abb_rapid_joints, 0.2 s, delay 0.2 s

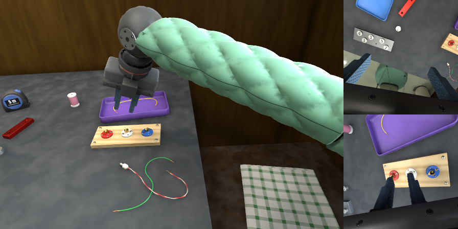R joints 76 60 -66 109 85 -76 57, 803 -301 101, 32 31 -90, -11 -93 -36, 26. L joints 114 27 -93 92 111 -97 65, 778 23 308, 0 0 -100, 0 -100 0, 110. Torso joints 498. Camera 310 -350 394, 82 -11 -56, -17 -98 -5
T_ROB_R: MoveAbsJ [75.5,59.8,-66.2,108.6,84.8,-76.2,56.7], vmax, fine, tool0;
T_ROB_R: g_MoveTo 26.0;
T_ROB_L: MoveAbsJ [113.8,27.4,-93.0,91.5,111.0,-97.2,65.0], vmax, fine, tool0;
T_ROB_L: g_MoveTo 110.0;
Set_torso [498.3];

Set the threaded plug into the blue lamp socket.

T_ROB_R: MoveAbsJ [70.7,67.7,-64.8,119.0,84.7,-63.4,29.4], vmax, fine, tool0;
T_ROB_L: MoveAbsJ [113.7,27.4,-93.0,91.5,110.9,-97.1,65.0], vmax, fine, tool0;
Set_torso [499.7];
